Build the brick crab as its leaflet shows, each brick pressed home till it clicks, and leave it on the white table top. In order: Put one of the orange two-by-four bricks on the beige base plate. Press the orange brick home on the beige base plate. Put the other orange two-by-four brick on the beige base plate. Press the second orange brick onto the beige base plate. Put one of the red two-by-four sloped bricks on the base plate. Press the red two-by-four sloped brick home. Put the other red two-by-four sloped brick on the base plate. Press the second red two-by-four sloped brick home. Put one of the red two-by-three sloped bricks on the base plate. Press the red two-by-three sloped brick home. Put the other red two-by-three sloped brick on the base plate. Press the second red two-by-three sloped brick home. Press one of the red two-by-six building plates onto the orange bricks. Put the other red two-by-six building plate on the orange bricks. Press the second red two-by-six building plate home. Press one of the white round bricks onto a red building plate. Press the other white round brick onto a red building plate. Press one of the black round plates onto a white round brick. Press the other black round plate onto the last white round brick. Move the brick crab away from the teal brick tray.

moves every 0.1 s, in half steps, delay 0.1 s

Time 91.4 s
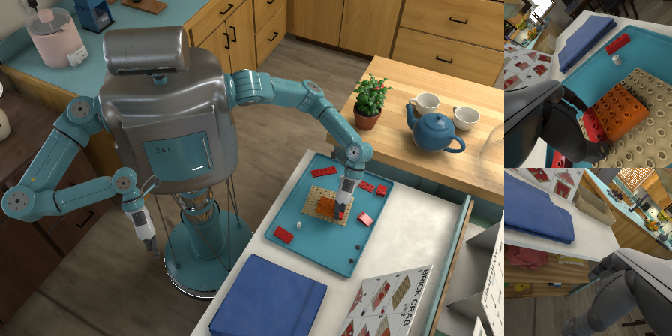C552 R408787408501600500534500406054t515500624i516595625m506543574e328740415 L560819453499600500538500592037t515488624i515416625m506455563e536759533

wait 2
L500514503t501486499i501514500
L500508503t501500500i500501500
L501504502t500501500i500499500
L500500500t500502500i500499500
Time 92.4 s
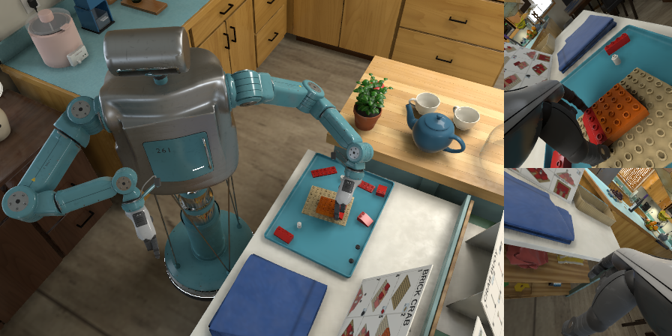C552 R409786408500600500534500406054t515500624i516595625m506543574e328740415 L560818453499600501538500592043t515491624i515412625m506455563e536758533

L490476475i500497500m500502507
L483488455499500498500m500500506
L480496448m500499505
L482500454499500498500
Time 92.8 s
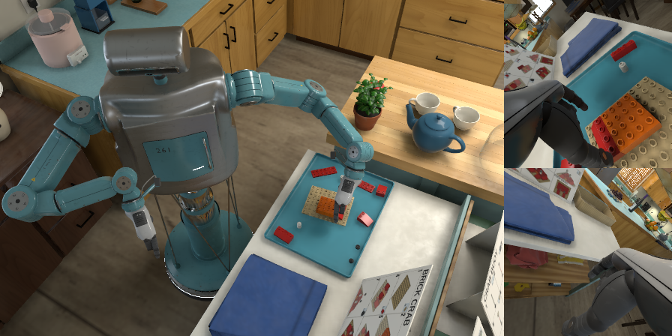C552 R409786408500600500534500406054t515500624i516595625m506543574e328740415 L558814447499600500538500592053t515499624i515407625m506457571e539758530

L490508472
L496516491
L498520501
L497518502
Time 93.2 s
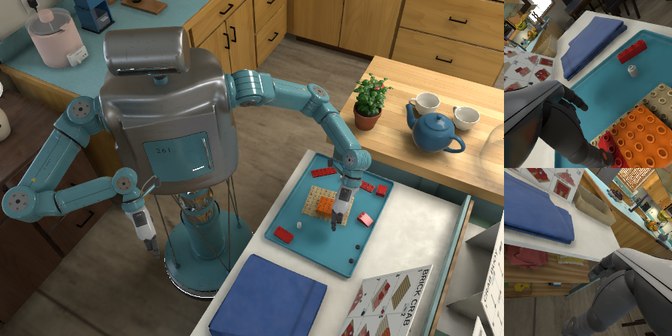C552 R409786408500600500534500406054t515500624i516595625m506543574e328740415 L556816442500600500538500592053t515500624i515407625m506456574e539759527

L496522505
L497528507
Lt501498501
Lt502497501
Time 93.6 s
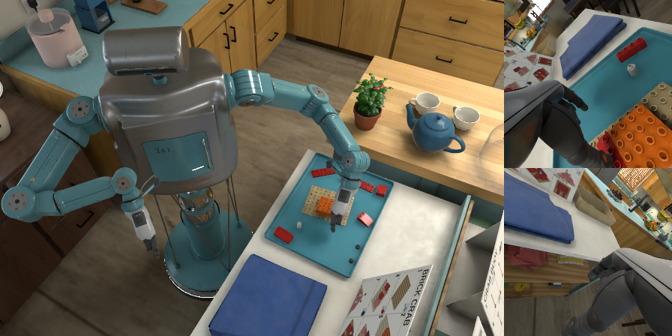C552 R408787408501600500534500406054t515500624i516595625m506543574e328740415 L556817442501600501538498592055t514502624i515407625m506456574e540758526

L501518509t502496501
L502510506t502496501
L501500504
L501492502t502497501
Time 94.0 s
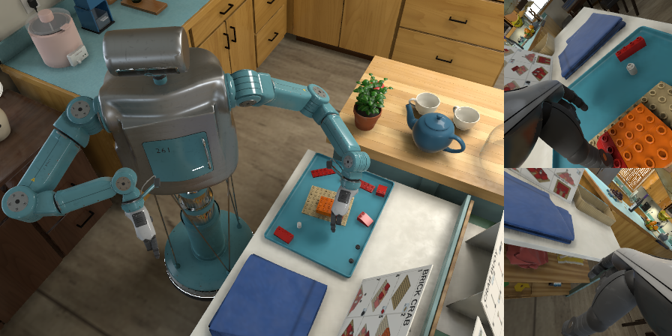C552 R408787408500600500534500406054t515500624i516595625m506543574e328740415 L556817442501600502538498592053t514500624i515407625m506456574e540758527

L500484500
L499482498t501500500
L500488500t499502499
hold
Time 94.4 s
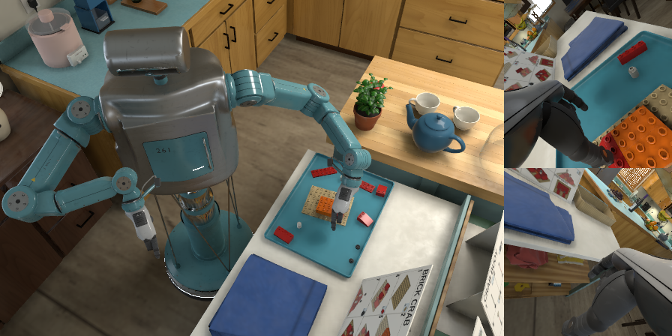C552 R408786408500600500534500406054t515500624i516595625m506543574e328740415 L556814442500600500538500592051t516498625i515407625m506456574e540758527

hold
hold
L496488498500496500500
L489478498500492500500
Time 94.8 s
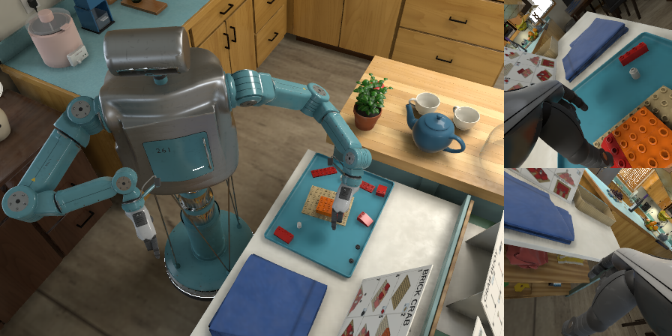C552 R409786408500600500534500406054t515500624i516595625m506543574e328740415 L556813442500600500538500593053t515500624i515407625m506456574e540757528

L468484493502476499500
L448494488500458500500
L431500485500448500500
L425502484500442500500
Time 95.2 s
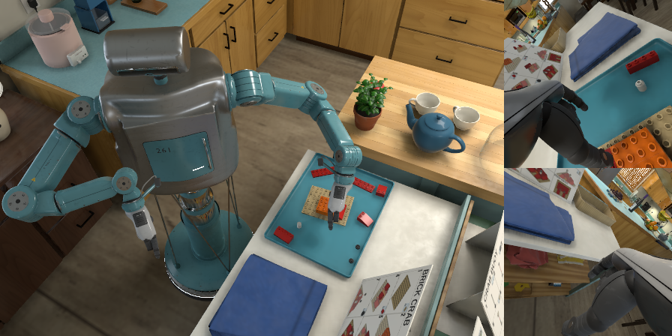C552 R409786408500600500534500406054t515500624i516595625m506543574e328740415 L548811440500600501517499599053t515500624i515407625m506456574e535760533

L424502482500440500500
L424500482498438501500
L424500482499438498500e406582471
L426500481499440498500e397580458
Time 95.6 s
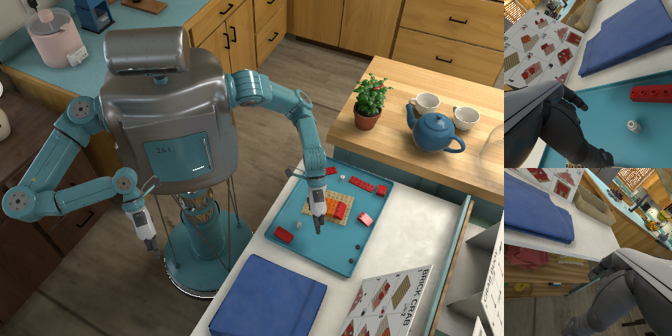C552 R409786408500600500534500406054t515500624i516595625m506543574e328740415 L532811437500600500473500596053t515500624i515407625m506456574e518775531

L426500481500440500500e394572447
L426500481500440500500e394558443
L432500484502446499500e412540445
L445502488502456499500e449524455
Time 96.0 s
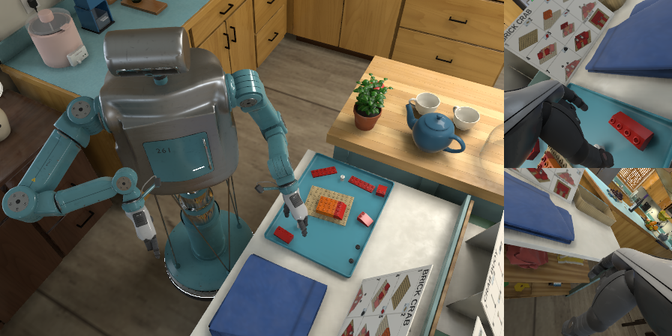C552 R409786408500600500534500406054t515500624i516595625m506543574e328740415 L515811433499600500435500576053t515500624i515407625m506456574e497788519

L467514491502472499500e487510478
L488522496500488500500e505500497
L498518501e508498504
Le503500505
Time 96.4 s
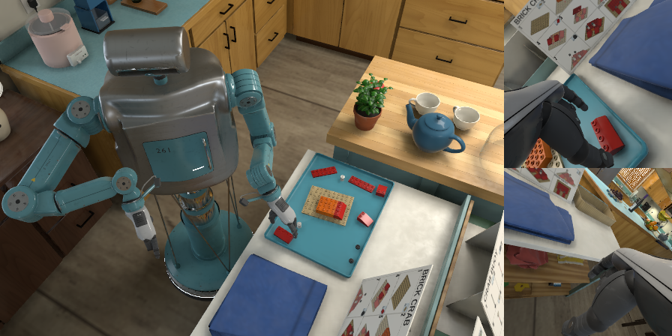C552 R409786408500600500534500406054t515500624i516595625m506543574e328740415 L509814431500600500422500563053t515500624i515407625m506456574e495789517

hold
hold
hold
L502514499
L502528499
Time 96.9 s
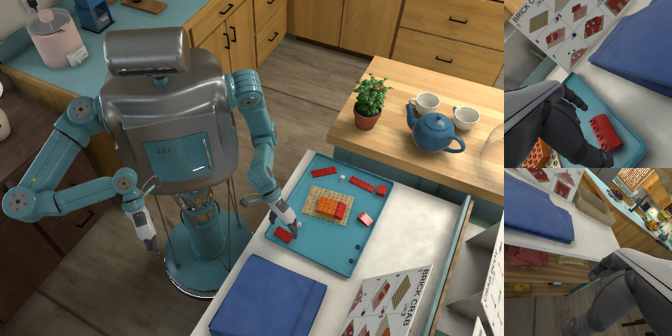C552 R409786408500600500534500406054t515500624i516595625m506543574e328740415 L509814432500600500423500563053t515500624i515407625m506456574e495789517

L501532502
L501526502499500498500
L500516500
L500506500500500500500
